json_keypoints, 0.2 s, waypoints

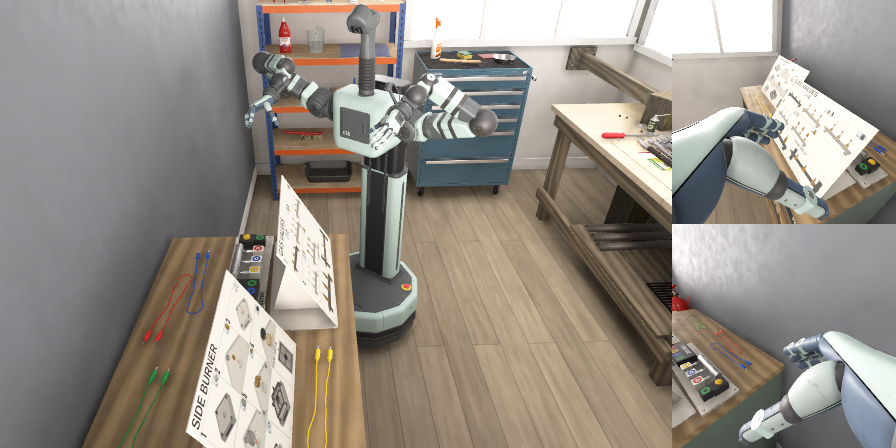R 439 -185 1185, 45 59 -68, 85 -51 12, 81, tips 13 -10 103, 18 89 104, 3 90 105, -11 90 102. L 379 246 1224, 48 -62 -62, -80 -60 -1, 81, tips 13 10 103, 18 -89 104, 3 -89 105, -11 -90 102. Base. Camera 1592 1036 1839, -66 -51 -55, -61 79 -1
{"right": {"points": [385.5, -255.4, 1266.2, 396.2, -159.4, 1179.0, 481.7, -211.0, 1190.6], "thumb": [12.5, -10.3, 103.3], "index": [17.8, 89.0, 104.3], "middle": [3.3, 89.6, 105.3], "ring": [-10.6, 89.9, 102.2]}, "left": {"points": [321.3, 320.7, 1298.5, 338.3, 215.7, 1223.5, 418.8, 275.9, 1225.0], "thumb": [12.6, 10.3, 103.3], "index": [17.7, -89.0, 104.3], "middle": [3.4, -89.5, 105.3], "ring": [-10.6, -90.1, 102.1]}, "base": [0.0, 0.0, 0.000]}

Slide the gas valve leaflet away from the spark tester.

{"right": {"points": [385.2, -257.1, 1266.3, 395.9, -161.1, 1179.2, 481.5, -212.7, 1190.9]}, "left": {"points": [321.0, 318.9, 1299.3, 338.0, 213.9, 1224.3, 418.6, 274.2, 1225.9]}, "base": [1.2, 4.8, -0.006]}
